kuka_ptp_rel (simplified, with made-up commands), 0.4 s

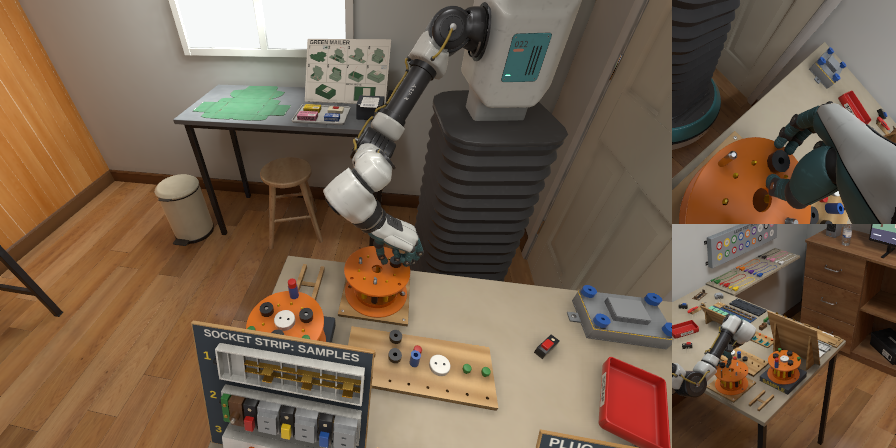R joints 26 32 92 74 -112 -75, 439 -314 117, 0 1 -100, -7 100 1, 32, tips 15 23 124, 24 70 125, 6 70 125, -10 40 66, -21 39 60. Torso joints 387. Base. Camera 978 -398 685, -76 -6 -65, -5 100 -4

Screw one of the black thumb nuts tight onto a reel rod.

PTP_REL {A1 0.08, A2 -0.15, A3 -0.21, A4 -0.21, A5 -0.03, A6 -0.14}
GRIP(26.3)
SET_thumb({thumb_x 0.7, thumb_y 3.7, thumb_z 0.0})
SET_index({index_x 0.0, index_y -4.0, index_z 0.0})
SET_middle({middle_x 0.0, middle_y -3.3, middle_z 0.1})
